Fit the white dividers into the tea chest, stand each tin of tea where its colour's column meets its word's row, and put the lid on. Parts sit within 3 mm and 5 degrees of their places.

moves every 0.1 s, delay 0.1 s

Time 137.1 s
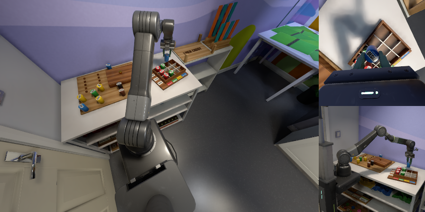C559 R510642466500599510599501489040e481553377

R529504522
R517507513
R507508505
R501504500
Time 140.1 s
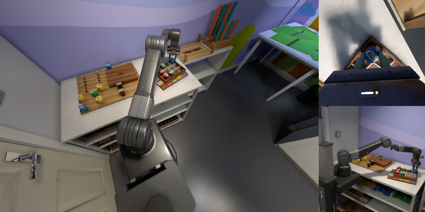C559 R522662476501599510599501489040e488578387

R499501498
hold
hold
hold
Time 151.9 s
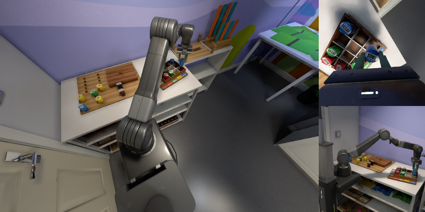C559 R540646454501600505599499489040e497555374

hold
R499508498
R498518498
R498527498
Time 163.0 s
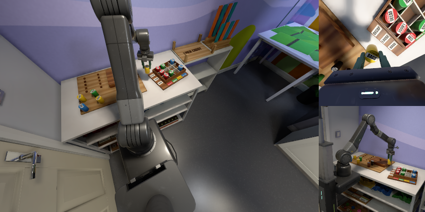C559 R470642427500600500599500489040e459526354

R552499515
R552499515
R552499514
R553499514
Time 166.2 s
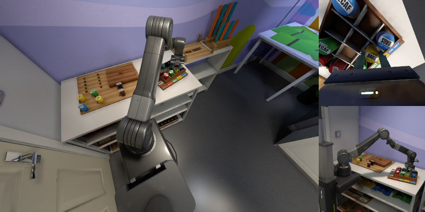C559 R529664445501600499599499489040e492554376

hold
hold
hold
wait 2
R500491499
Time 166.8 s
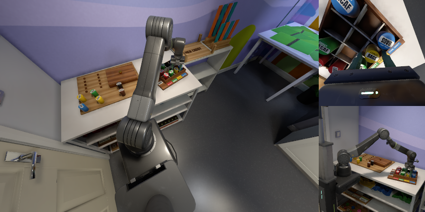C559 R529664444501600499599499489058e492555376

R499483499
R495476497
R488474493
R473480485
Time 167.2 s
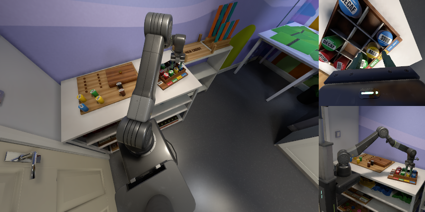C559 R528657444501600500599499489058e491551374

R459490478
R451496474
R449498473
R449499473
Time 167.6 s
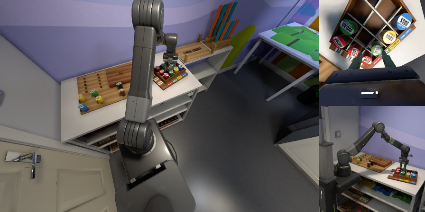C559 R510653435501600500599499489058e483540367

R449499473
R449499473
R449499473
R450499473
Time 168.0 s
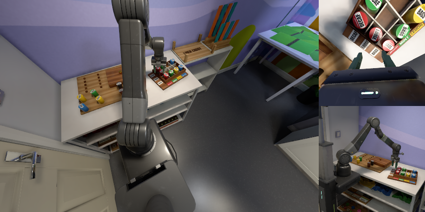C559 R489653424501600500599499489058e471531360

R450499473
R449499473
R449499473
R449499473
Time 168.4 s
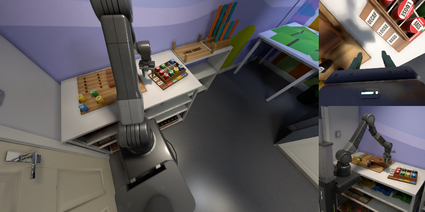C559 R465653411501600500599499489058e457524351

R449499473501500501500
R450500473
R450500473
R449500473
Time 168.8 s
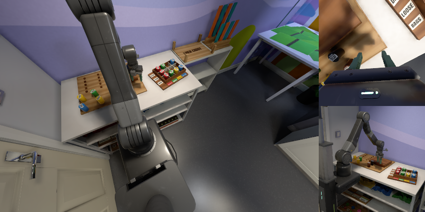C559 R446653401501600500599499489058e449521345

R449499473
R450499473
R450499473
R450500474
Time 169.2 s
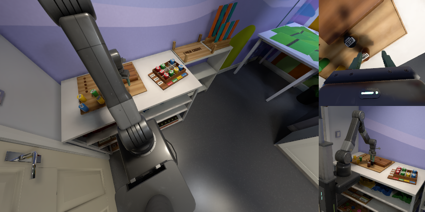C559 R424653390501600500599499489058e438519338

R450499474
R450499474
R450499473
R450500473
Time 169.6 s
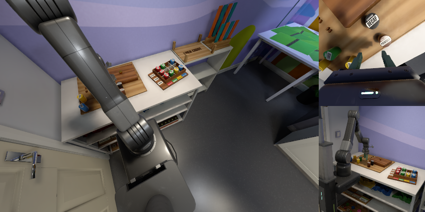C559 R400653377501600501599499489058e425520328

R452501474
R457504477
R465508481
R479511489
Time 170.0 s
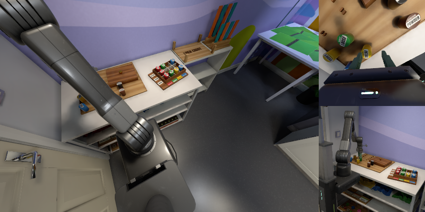C559 R383654368501600501599499489058e418521324

R492511495
R499506499
hold
hold
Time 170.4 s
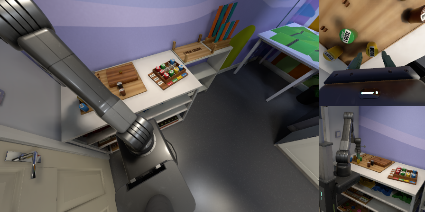C559 R378658366501600500599499489058e413524323

hold
hold
R502499500
R503499500
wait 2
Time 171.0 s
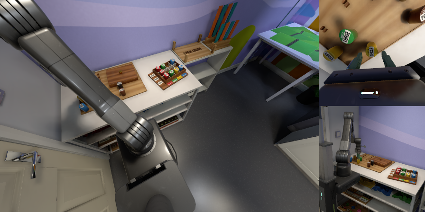C559 R379658366500600500599500489058e413524324

hold
R501508500
R501516500
R501518500
R502514500
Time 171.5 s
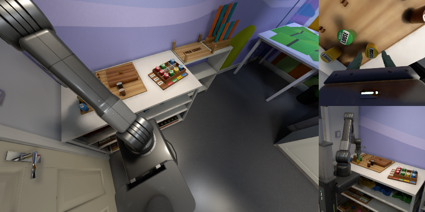C559 R379662366500600500599500489058e411526325

R501508500
hold
R501499499
R501499499500500500460
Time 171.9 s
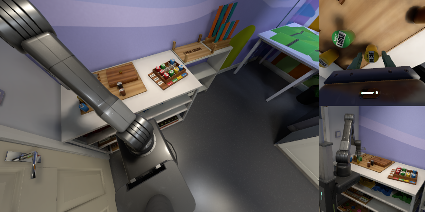C559 R379666366500600500599500489058e409529327

R501499499500500500460
R501499500500500500460
hold
hold
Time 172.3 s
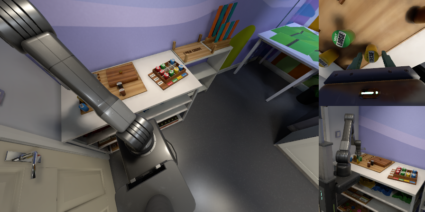C559 R379666366501600500599499489052e409529327

R501499499500500501460
R501499499500500501490
R501499499500500500490
R501499499500500500490
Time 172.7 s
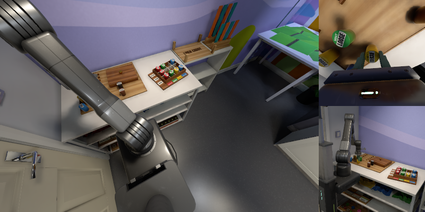C559 R379666366500600500599500489040e409529327

hold
hold
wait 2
R501492500
R502483500
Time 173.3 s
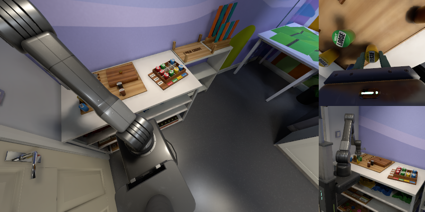C559 R379666366500600500599500489040e409529327

R508470504
R515461510
R526462518
R535469525
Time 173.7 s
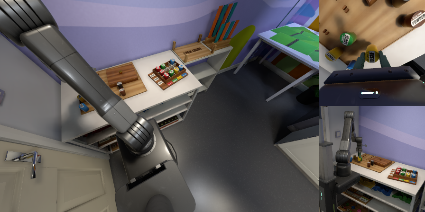C559 R383652369500600500599500489040e416522324

R541478530
R544485532
R545491532
R545494532
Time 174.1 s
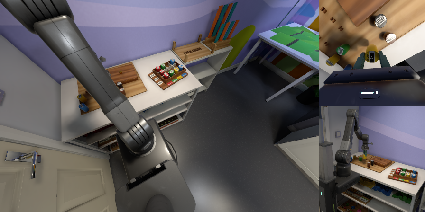C559 R400644382499600500599501489040e429517326

R545496532
R545498532
R545499533
R545499533
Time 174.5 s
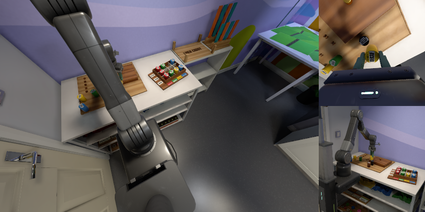C559 R419643397499600500599501489040e437517334

R545499532
R544499532
R544499533
R545500532
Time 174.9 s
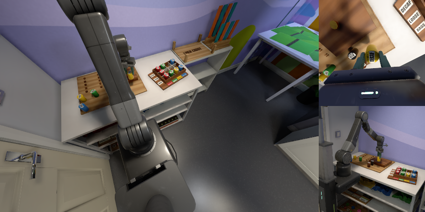C559 R438643411499600500599501489040e445520343

R545499532
R544499532
R544499533
R544499532
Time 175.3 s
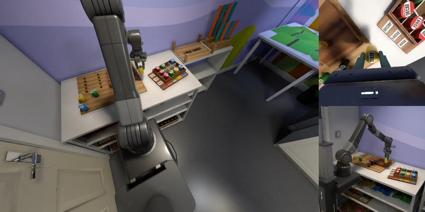C559 R457643426499600500599501489040e454525352

R544499532
R544499532
R544499532
R544499532
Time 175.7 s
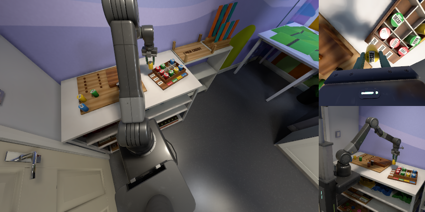C559 R478643442499600500599501489040e465535364

R543499532
R543499532
R544499532
R543499531
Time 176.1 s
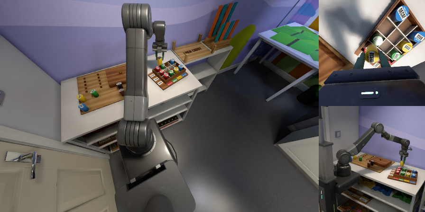C559 R495643455499600500599501489040e472544372

R538502528
R530505522
R519508513
R508508505
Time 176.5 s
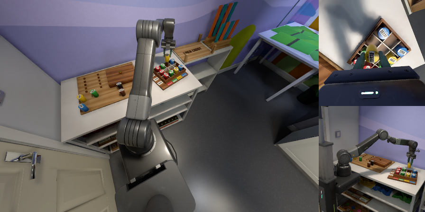C559 R510644466499600500599501489040e481559380

R501505500
R500501499
hold
hold
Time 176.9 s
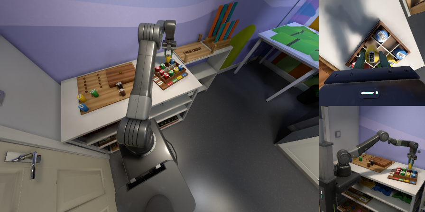C559 R511647467500600500599500489040e482563382

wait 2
R498498498
R497498498
hold
R499499498
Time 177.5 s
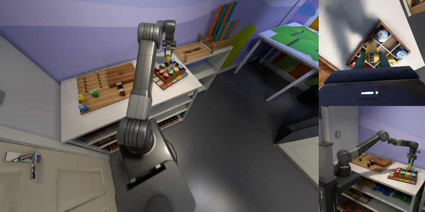C559 R510647467500600500599500489040e482562382

hold
hold
R500507499
R501517499
R501526499
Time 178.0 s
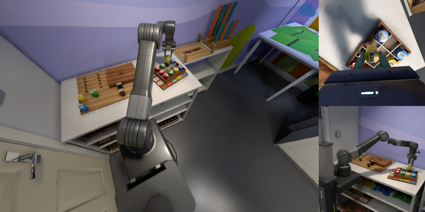C559 R511649467500600500599500489040e482563382

R500529499
R499527499
R499522499
R500513499
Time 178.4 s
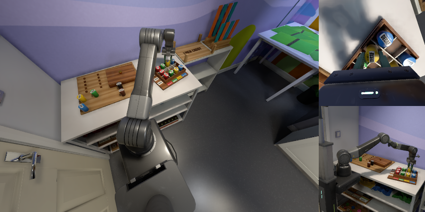C559 R511661467500600500599500489040e482568385

R500506498500500499518
R500501498
R499500499500500500500
hold
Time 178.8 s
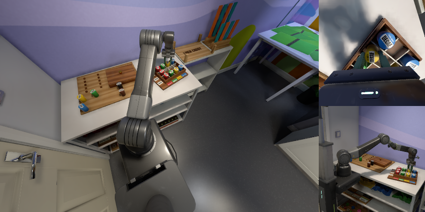C559 R511664467500600500599500489058e482570386

hold
hold
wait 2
R500491498
R499482498
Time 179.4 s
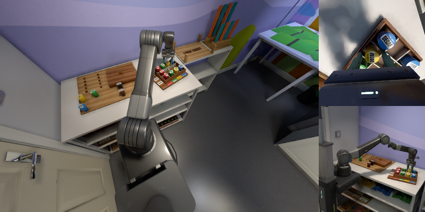C559 R511664467500600500599500489058e482571386

R495475496
R488475492
R474481484
R460490476
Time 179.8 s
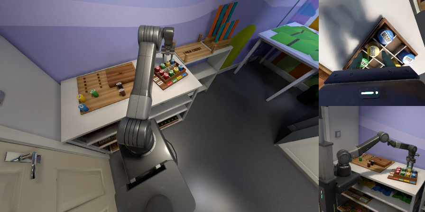C559 R509655466500600500599500489058e481564383

R451495472
R450498471
R450499471
R450499471
